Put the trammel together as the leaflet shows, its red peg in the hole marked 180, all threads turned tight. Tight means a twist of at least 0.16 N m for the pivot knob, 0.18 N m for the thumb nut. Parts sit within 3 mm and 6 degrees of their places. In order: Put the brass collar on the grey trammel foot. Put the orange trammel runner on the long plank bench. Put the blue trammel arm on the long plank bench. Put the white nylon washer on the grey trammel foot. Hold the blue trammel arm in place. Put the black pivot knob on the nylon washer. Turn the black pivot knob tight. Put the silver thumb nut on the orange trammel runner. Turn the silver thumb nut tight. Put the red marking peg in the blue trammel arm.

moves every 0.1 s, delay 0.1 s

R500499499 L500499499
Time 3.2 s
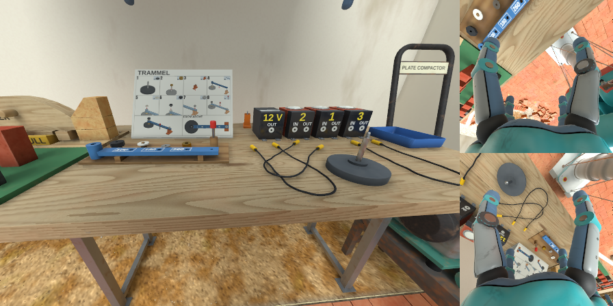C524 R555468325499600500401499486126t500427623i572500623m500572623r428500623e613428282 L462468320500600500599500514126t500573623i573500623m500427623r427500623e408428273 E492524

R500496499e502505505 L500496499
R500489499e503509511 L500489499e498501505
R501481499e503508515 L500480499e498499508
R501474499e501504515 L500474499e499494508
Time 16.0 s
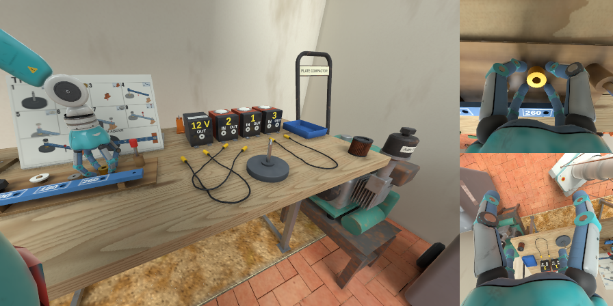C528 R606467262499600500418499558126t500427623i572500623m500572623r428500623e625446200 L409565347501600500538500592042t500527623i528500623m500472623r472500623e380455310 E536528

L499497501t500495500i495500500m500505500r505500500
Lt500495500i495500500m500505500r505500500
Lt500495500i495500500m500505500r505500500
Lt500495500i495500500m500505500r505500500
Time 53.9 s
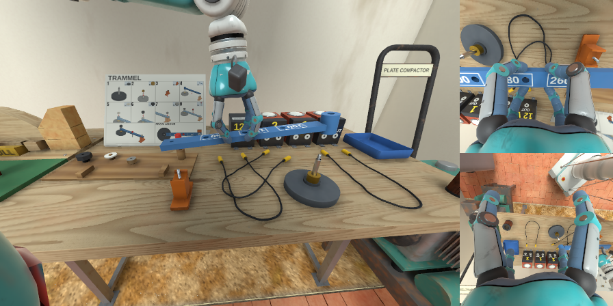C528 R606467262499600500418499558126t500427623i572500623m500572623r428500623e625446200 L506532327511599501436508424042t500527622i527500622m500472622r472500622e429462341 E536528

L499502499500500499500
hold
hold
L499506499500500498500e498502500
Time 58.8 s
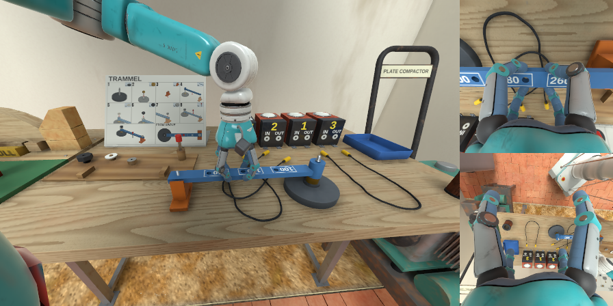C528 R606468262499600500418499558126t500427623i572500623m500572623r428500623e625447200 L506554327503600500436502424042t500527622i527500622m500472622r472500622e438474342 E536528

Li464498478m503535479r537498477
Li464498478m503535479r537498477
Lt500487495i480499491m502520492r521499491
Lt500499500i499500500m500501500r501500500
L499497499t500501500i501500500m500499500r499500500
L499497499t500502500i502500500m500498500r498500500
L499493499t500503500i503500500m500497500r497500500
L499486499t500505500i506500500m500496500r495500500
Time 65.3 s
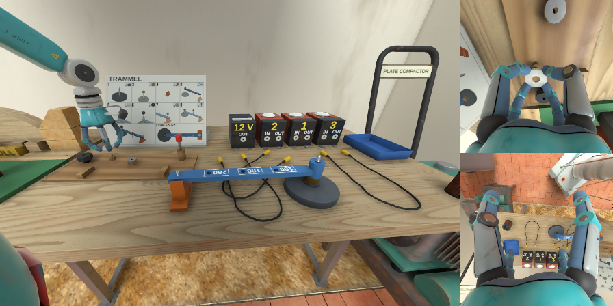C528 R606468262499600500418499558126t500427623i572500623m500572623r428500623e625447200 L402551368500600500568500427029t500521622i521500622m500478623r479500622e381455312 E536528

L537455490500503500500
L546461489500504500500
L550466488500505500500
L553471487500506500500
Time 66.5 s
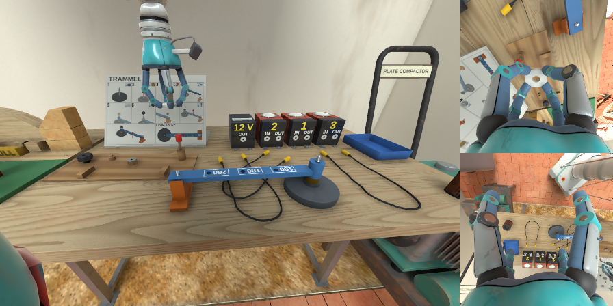C528 R606468262499600500418499558126t500427623i572500623m500572623r428500623e625447200 L470517352500600500544500410029t500521622i521500622m500478623r479500622e401455329 E536528

L558486486500508500500e549501524
L559487486500508499500
L559488485500508499500
L559490485500508500500
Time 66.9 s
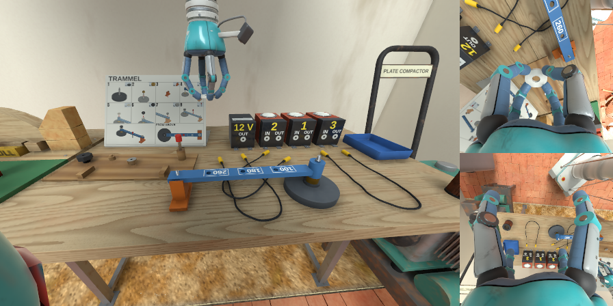C528 R606468262499600500418499558126t500427623i572500623m500572623r428500623e625447200 L496512346500600500533500406029t500521622i521500622m500478623r479500622e423456338 E536528

L560491486500508500500
L560493486500508499500
L560495485500508499500
L560500485500507499500e561500493
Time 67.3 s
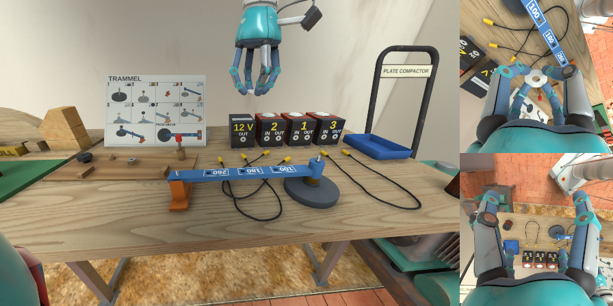C528 R606468262499600500418499558126t500427623i572500623m500572623r428500623e625447200 L522509340500600500522500402029t500521622i521500622m500478623r479500622e448457340 E536528

L560506486500507499500e560505489
L556516486500506500500e555512486
L551525487500504500500e552517483
L542535489
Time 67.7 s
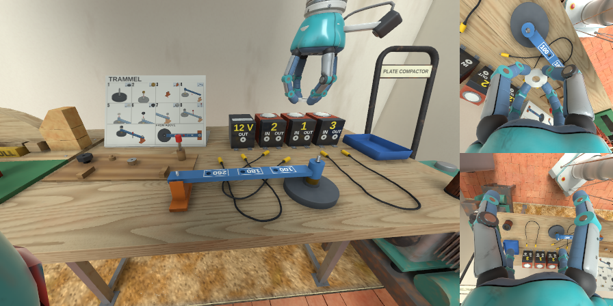C528 R606468262499600500418499558126t500427623i572500623m500572623r428500623e625447200 L546517334499600500513500401029t500521622i521500622m500478623r479500622e473462334 E536528

L531540492501501499500
L516534496
L505525498
L500512499
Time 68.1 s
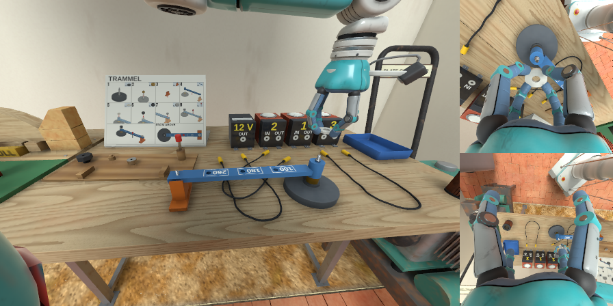C528 R606468262499600500418499558126t500427623i572500623m500572623r428500623e625447200 L555531332500600500512500401029t500521622i521500622m500478623r479500622e482470330 E536528

hold
L499498499500500500500
L499498499
L500500499
L500506499
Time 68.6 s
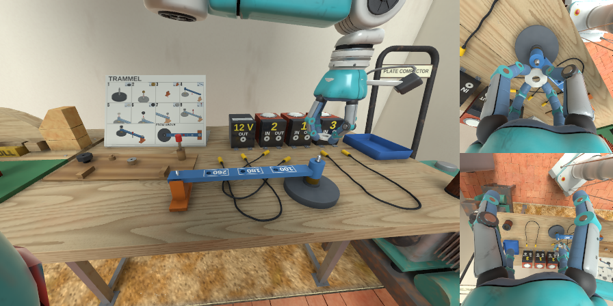C528 R606468262499600500418499558126t500427623i572500623m500572623r428500623e625447200 L555532332500600500512500401029t500521622i521500622m500478623r479500622e482471330 E536528

L499514499
L499520499
L499523499
L499520499
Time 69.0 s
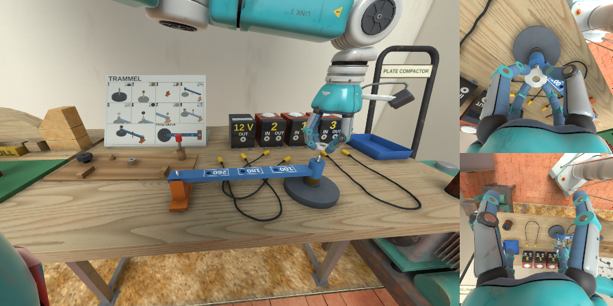C528 R606468262499600500418499558126t500427623i572500623m500572623r428500623e625447200 L555541332500600500513500401029t500521622i521500622m500478623r479500622e483475330 E536528

L499515499
L499508499
hold
hold
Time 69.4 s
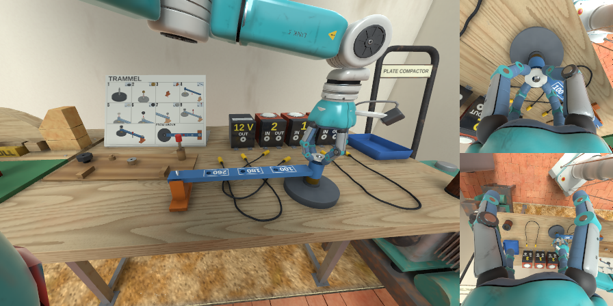C528 R606468262499600500418499558126t500427623i572500623m500572623r428500623e625447200 L555545331500600500512500401029t500521622i521500622m500478623r479500622e483478330 E536528

hold
L500499499
L500500498
L500501498
L499502499
L499502499
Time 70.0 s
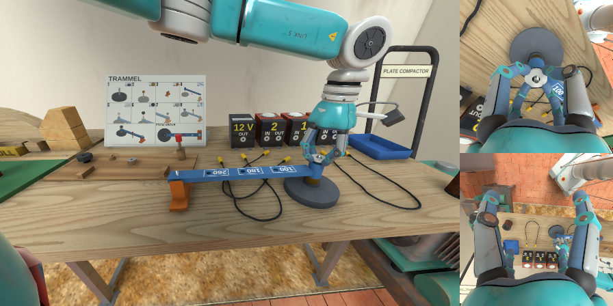C528 R606468262499600500418499558126t500427623i572500623m500572623r428500623e625447200 L555546331500600500512500401029t500521622i521500622m500478623r479500622e483478330 E536528

L500501499
L500501499
L500502499
L500502499
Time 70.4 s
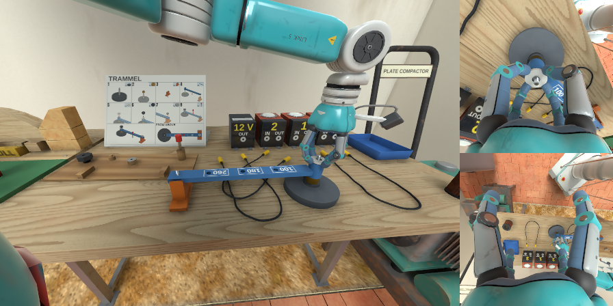C528 R606468262499600500418499558126t500427623i572500623m500572623r428500623e625447200 L555547331500600500512500401029t500521622i521500622m500478623r479500622e483479329 E536528

L499502499
L499499499
hold
L500499500
hold
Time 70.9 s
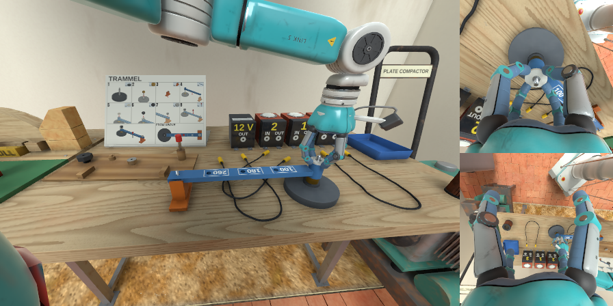C528 R606468262499600500418499558126t500427623i572500623m500572623r428500623e625447200 L555547331500600500512500401029t500521622i521500622m500478623r479500622e483479329 E536528

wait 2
L499498499t500495498i492500497m500508497r508500497
Lt500501500i499500500m500501500r501500500
L500497500t500501500i501500500m500499500r499500500
L500496500t500502500i502500500m500497500r497500500
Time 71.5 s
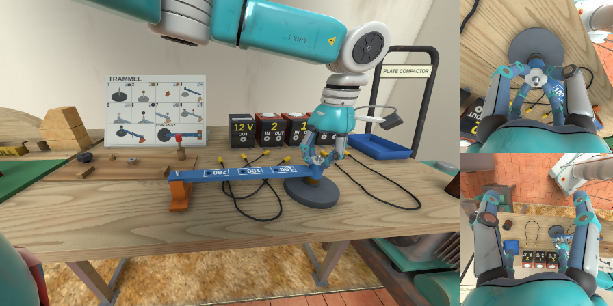C528 R606468262499600500418499558126t500427623i572500623m500572623r428500623e625447200 L555547331500600500512500401031t500522623i522500623m500477623r478500623e483479329 E536528

L500490499t500503500i503500500m500496500r497500500
L499481499t500508500i508500500m500492500r492500500
L496468500t500510500i511500500m500491500r490500500
L490458501t500508500m500492500
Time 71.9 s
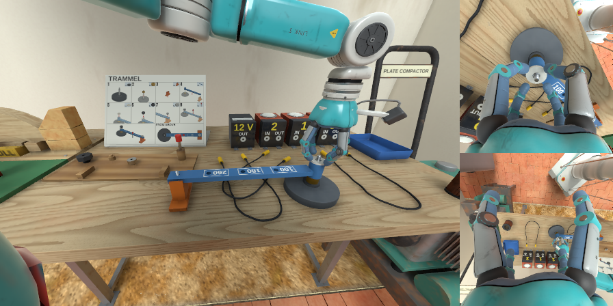C528 R606468262499600500418499558126t500427623i572500623m500572623r428500623e625447200 L555542331500600500512500401043t500528623i527500623m500472623r472500623e482475330 E536528

L478456503
L464460506t500502500
L453468509
L447476509
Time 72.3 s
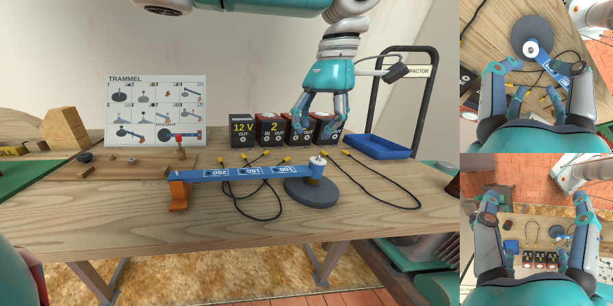C528 R606468262499600500418499558126t500427623i572500623m500572623r428500623e625447200 L544525333500600500512500401055t500534623i534500623m500466623r466500623e467465337 E536528

L444484509
L442487510
L441491510
L441494510
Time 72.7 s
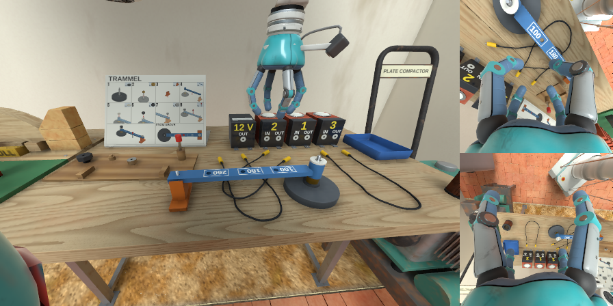C528 R606468262499600500418499558126t500427623i572500623m500572623r428500623e625447200 L520518338500600500513500401056t500534623i534500623m500465623r466500623e443461341 E536528

L441496510500499500500
L441497510500496501500
L441499510500489501500e445491486
L442500510500481500500
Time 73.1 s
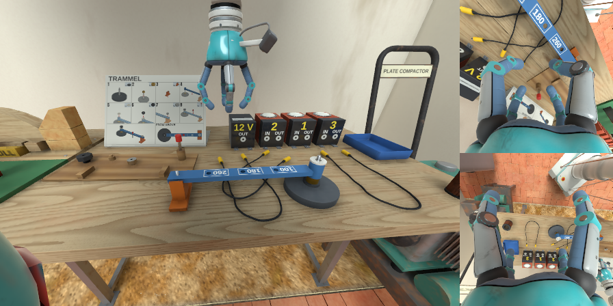C528 R606468262499600500418499558126t500427623i572500623m500572623r428500623e625447200 L495517343500600500517500401056t500534623i534500623m500465623r466500623e418458338 E536528

L441501509500471500500
L442501509500464500500
L442501510500460501500
L442502510500458501500
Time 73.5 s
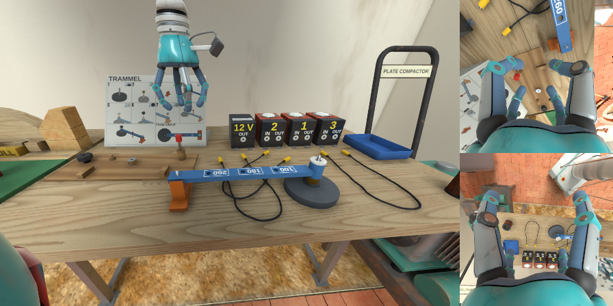C528 R606468262499600500418499558126t500427623i572500623m500572623r428500623e625447200 L469518347501600500559500419056t500534623i534500623m500465623r466500623e397455326 E536528

L442502509500457500500
L442503509500458500500
L441504510500458500500
L442504511500458500500
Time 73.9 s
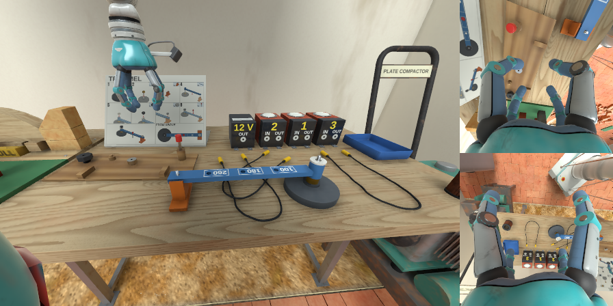C528 R606468262499600500418499558126t500427623i572500623m500572623r428500623e625447200 L444520352500600500595500470056t500534623i534500623m500465623r466500623e382450311 E536528

L443505511500458500500
L443507510500457500500
L442509510500457501500
L443511510500458501500e492498484
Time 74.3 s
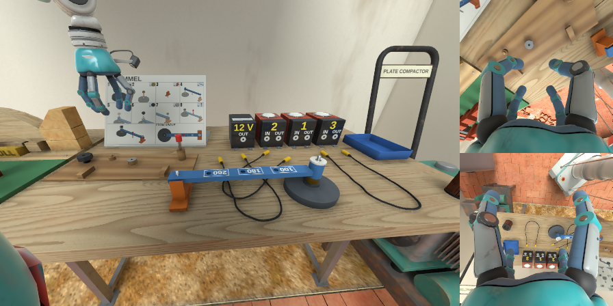C528 R606468262499600500418499558126t500427623i572500623m500572623r428500623e625447200 L419523357501600500595499533056t500534623i534500623m500465623r466500623e376447300 E536528

L444515510500459500500
L446519510500462500500
L449525510500469500500
L454531509501477500500
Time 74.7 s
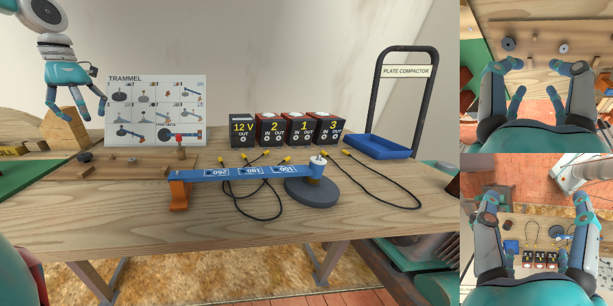C528 R606468262499600500418499558126t500427623i572500623m500572623r428500623e625446200 L395531361500600499561500580056t500534623i534500623m500465623r466500623e375447298 E536528

L465538507500487500500
L476541504500495500500
L487534502
L495523500501500501500
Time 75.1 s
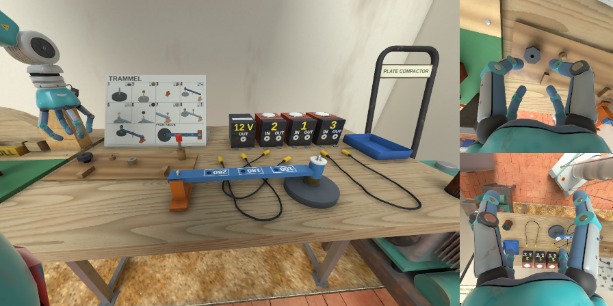C528 R606468262499600500418499558126t500427623i572500623m500572623r428500623e625446200 L382547364501600499546500589056t500534623i534500623m500465623r466500623e377451305 E536528

L500511499
L501503499500500500500
hold
hold
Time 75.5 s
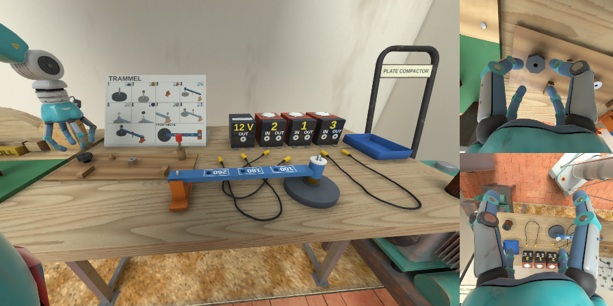C528 R606468262499600500418499558126t500427623i572500623m500572623r428500623e625446200 L381552364500600500546500589056t500534623i534500623m500465623r466500623e378453307 E536528

L499501500500504500500
L499506501500508500500
L498515501500511500500
L498521501500512500500
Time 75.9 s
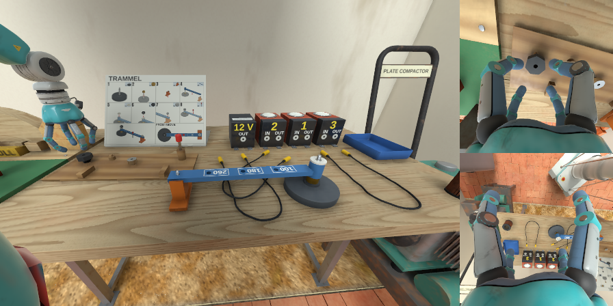C528 R606468262499600500418499558126t500427623i572500623m500572623r428500623e625446200 L381554364500600500553500585056t500534623i534500623m500465623r466500623e379454309 E536528

L499522501500508500500
L499518501
L499510499
hold
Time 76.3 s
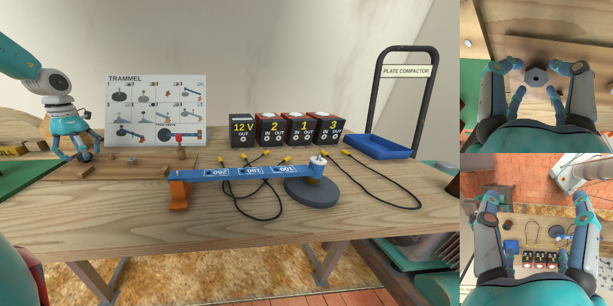C528 R606468262499600500418499558126t500427623i572500623m500572623r428500623e625446200 L381563364500600499561500580056t500534623i534500623m500465623r466500623e380458312 E536528

hold
hold
Lt500497500i496500500m500504500r504500500
Lt500496500i495500500m500505500
Lt500496500m500505500r505500500
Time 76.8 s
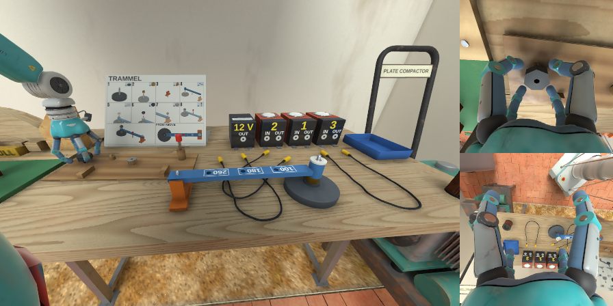C528 R606468262499600500418499558126t500427623i572500623m500572623r428500623e625446200 L381563364500600500560500580053t500533623i533500623m500467623r467500623e380458312 E536528

Lt500496500i495500500m500505500r505500500
Lt500496500i495500500m500505500r505500500
Lt500496500m500505500r504500500
Lt500496500i495500500m500505500r505500500
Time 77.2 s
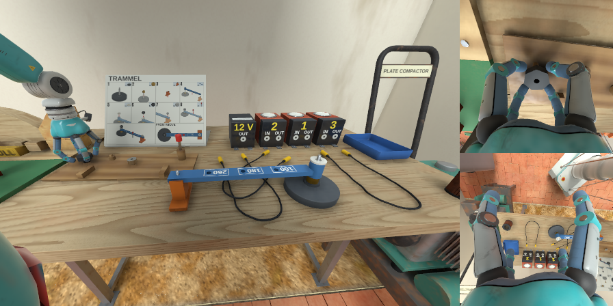C528 R606468262499600500418499558126t500427623i572500623m500572623r428500623e625446200 L381563364500600500560500580041t500528623i527500623m500473623r473500623e380458312 E536528

Lt500496500i495500500m500505500r505500500
Lt500498500i498500500m500501500r499500500
L500499500t500496498i492500497m500508497r508500497
Lt500490496i484500493m500516493r516500493
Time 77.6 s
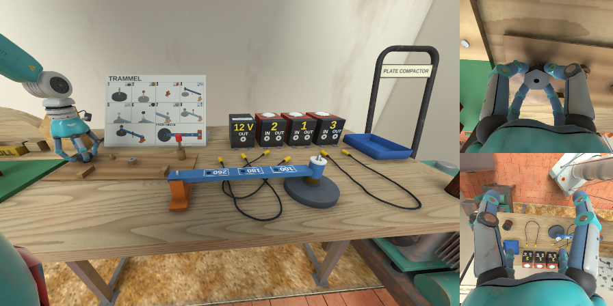C528 R606468262499600500418499558126t500427623i572500623m500572623r428500623e625446200 L381563364500600500560500580037t500525623i525500623m500475624r474500623e380458312 E536528

hold
L500497500i486500494
L500489500
L500479499
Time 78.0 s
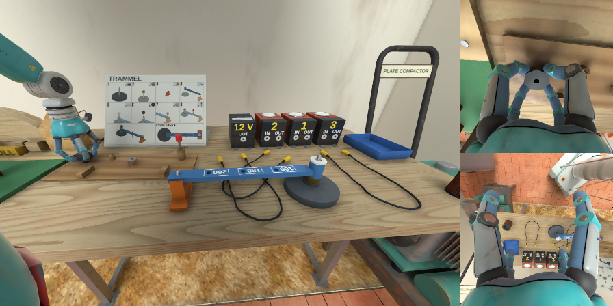C528 R606468262499600500418499558126t500427623i572500623m500572623r428500623e625446200 L381563364500600499560500580035t500524622i524500623m500476623r476500623e380457312 E536528

L503466498
L509456497
L521452495
L533455493
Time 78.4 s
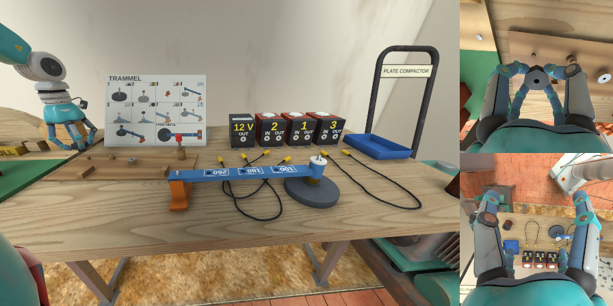C528 R606468262499600500418499558126t500427623i572500623m500572623r428500623e625446200 L384548364500600500560500580035t500524622i524500623m500476623r476500623e377450304 E536528

L543461492
L548466490500498500500e496496491
L551472489500495500500
L553475490500491500500
